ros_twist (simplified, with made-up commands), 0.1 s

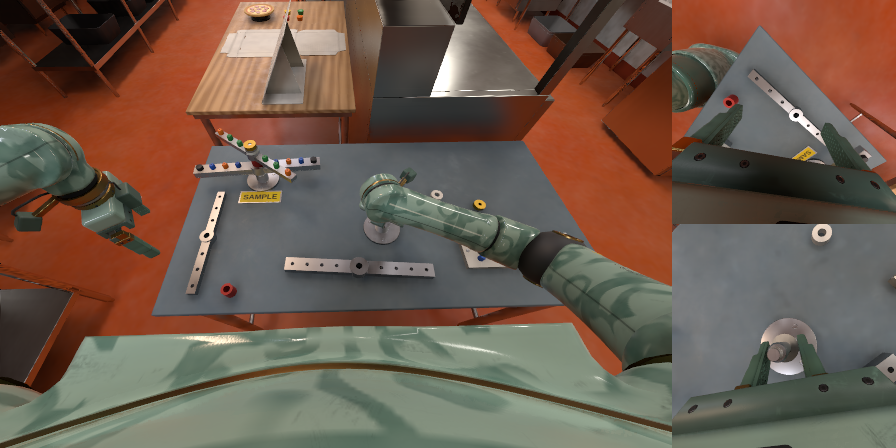R 449 -148 83, 41 -25 -88, -51 -86 1, 37. L 354 394 187, 0 -2 -100, 87 50 0, 110. Base. Camera 102 -2 617, 51 -1 -86, -3 -100 0

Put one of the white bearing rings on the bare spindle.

right_twist: {linear: {x: -0.003, y: 0.000, z: -0.077}, angular: {x: 0.00, y: 0.00, z: 0.00}}
right_gripper: {position: 0.027}
left_twist: {linear: {x: 0.000, y: 0.000, z: 0.000}, angular: {x: 0.00, y: 0.00, z: 0.00}}
left_gripper: {position: 0.110}
cmd_vel: {linear: {x: 0.000, y: 0.000}, angular: {z: 0.00}}
